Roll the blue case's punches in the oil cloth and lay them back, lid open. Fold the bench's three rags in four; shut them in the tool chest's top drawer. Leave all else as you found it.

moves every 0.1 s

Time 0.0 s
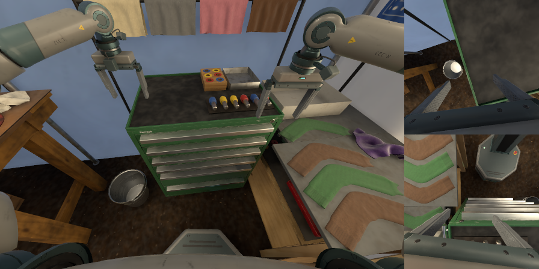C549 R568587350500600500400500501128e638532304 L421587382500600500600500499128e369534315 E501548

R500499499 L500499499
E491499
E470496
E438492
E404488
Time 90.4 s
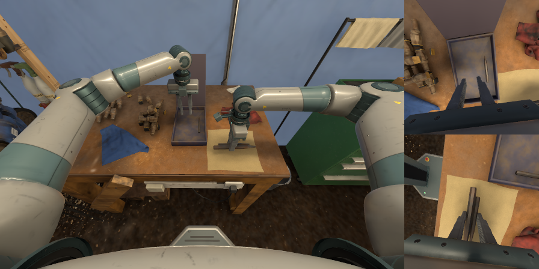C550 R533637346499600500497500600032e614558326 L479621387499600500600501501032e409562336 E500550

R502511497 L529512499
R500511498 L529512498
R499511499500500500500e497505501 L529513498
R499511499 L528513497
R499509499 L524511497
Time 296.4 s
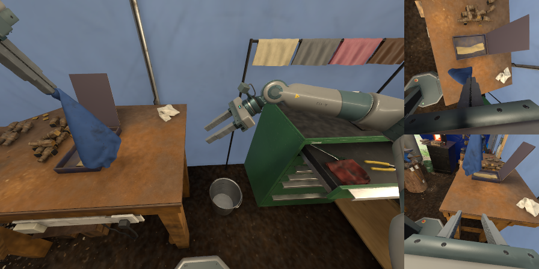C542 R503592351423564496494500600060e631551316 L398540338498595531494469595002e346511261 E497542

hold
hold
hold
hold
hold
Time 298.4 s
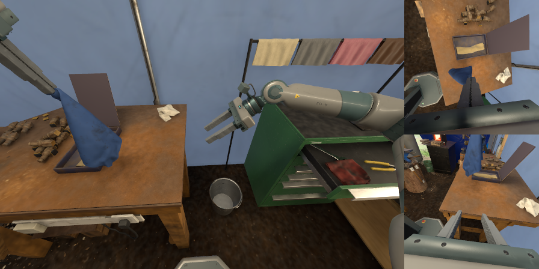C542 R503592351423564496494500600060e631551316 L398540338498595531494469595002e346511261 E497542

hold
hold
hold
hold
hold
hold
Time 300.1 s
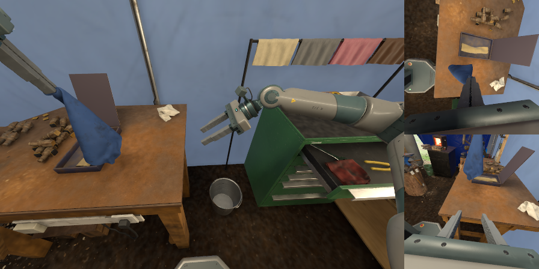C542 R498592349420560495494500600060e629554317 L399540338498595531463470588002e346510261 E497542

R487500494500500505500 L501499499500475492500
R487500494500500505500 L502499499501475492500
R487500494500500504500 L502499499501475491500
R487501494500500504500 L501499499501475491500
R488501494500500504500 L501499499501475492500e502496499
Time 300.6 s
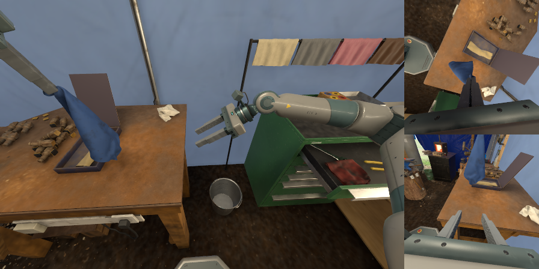C542 R493593348417555495494500600060e628556319 L399540338498595531433476570002e346509260 E497542

R488501494500500505500 L501499499500475492500
R488501494499500505500 L502499499500475492500
R488501494499500505500 L502498499501475492500
R487501494500500505500 L502498499501475492500
R487501494500500504500 L501499498501475492500
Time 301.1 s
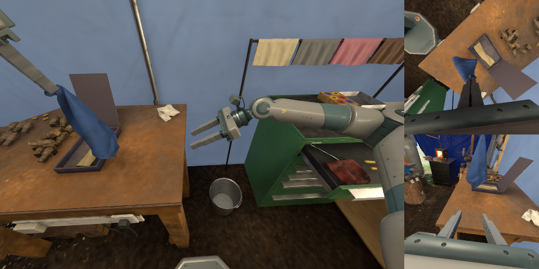C542 R488593346414550495494500600060e626560320 L399540338498595531411484543002e347508260 E497542

R487501493500500504500 L501499498501475492500
R488501493500500504500 L502499498500475492500e502495499
R488501494500500505500 L502499499500475492500
R488501494500500505500 L503499499500475492500
R488501494500500505500 L502499499501475492500
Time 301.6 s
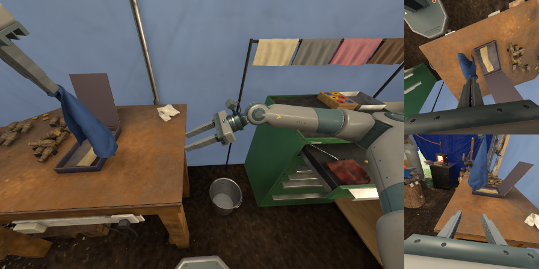C542 R483594344411546495494500600060e624563321 L400540338498595531401493515002e347507259 E497542

R488501494500500505500 L502499499501475492500
R487501494500500505500e494507504 L502498499501475492500
R487501493500500504500e494508504 L502499498501475492500
R488501493500500504500e493508504 L502499499501475492500
R488502493499500504500e493509504 L502499499500475492500
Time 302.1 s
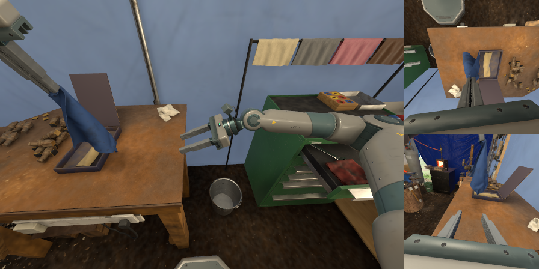C542 R478595342408540495494499600060e622566323 L400540338498595531403505478002e347506259 E497542

R488502493499500505500 L502499499500475492500
R488502494500500505500 L502498499500475492500
R488501494500500505500 L502498499501475492500e502495498
R488501495500500504500 L502498498501475492500
R487501495500500504500 L502499498501475492500
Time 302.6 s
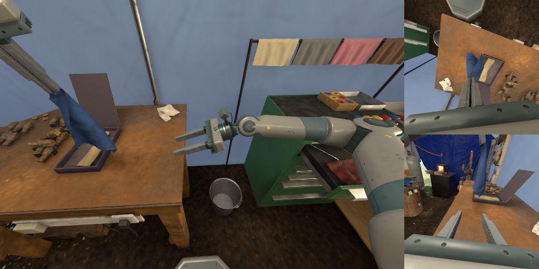C542 R473596340406534494494500600060e619569324 L400540338498595531414514450002e348504258 E497542

R487501495500500504500 L502499498501475492500
R487501496500500505500 L502499499501475492500
R487501496500500505500 L502499499500475492500
R487501496500500505500 L502499499500475492500e502495499
R487501495500500505500 L503499499500475492500
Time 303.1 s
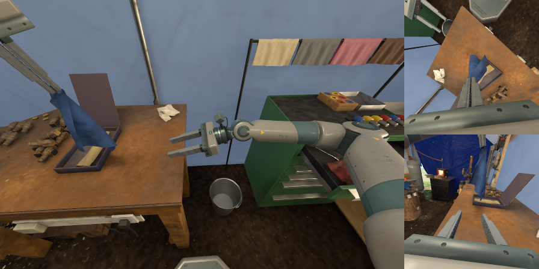C542 R468597339404528494494500600060e615574325 L401540338498595531440523423002e348503257 E497542

R487501495500500505500 L502499499501475492500
R488502496500500505500 L502499499501475492500
R488501496500501505500 L502499499501475492500
R488501496500500504500 L502499499501475492500
R487501495500500504500 L503498499500475492500
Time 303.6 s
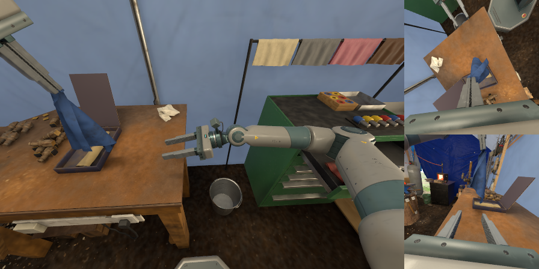C542 R463598337403522494494500600060e612579326 L401540338498595531471529409002e349502257 E497542

R488501496499500504500 L503498498501475492500
R489501496500500504500 L502498498500478493500e500502505
R492500496500500504500 L502499498500483494500
R495499497 L501499499500489496500
L501499499
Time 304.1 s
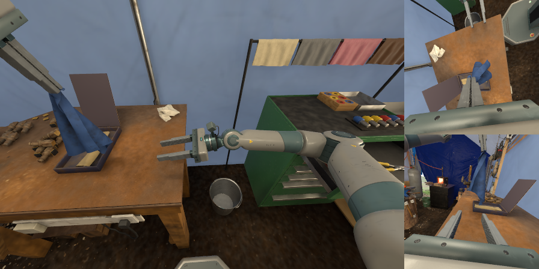C542 R459598336402517494494500600060e609584326 L402540338498595531500531405002e349503257 E497542

hold
hold
hold
hold
hold
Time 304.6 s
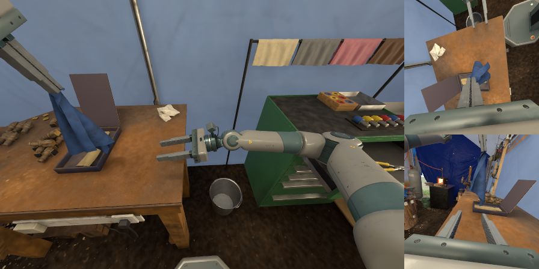C542 R458598336402517494494499600060e608585326 L402540338498595531502531405002e349503257 E497542

hold
hold
hold
hold
hold
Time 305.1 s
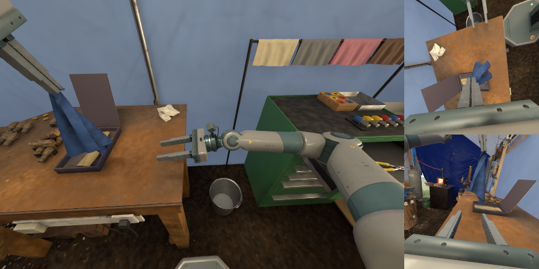C542 R458598336402517494494500600060e608585326 L402540338498595531502531405002e349503257 E497542

hold
hold
hold
hold
hold
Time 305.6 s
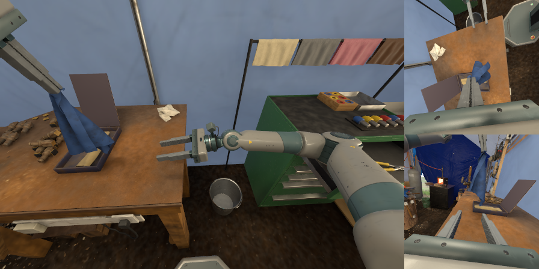C542 R458598336402517494494499600060e608585326 L402540338498595531502531405002e349503257 E497542

hold
hold
hold
hold
hold
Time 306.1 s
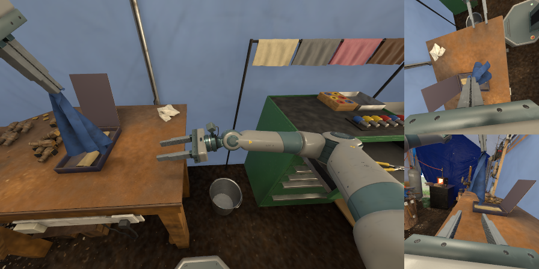C542 R458598336402517494494499600060e608585326 L402540338498595531502531405002e349503257 E497542

hold
hold
hold
hold
hold
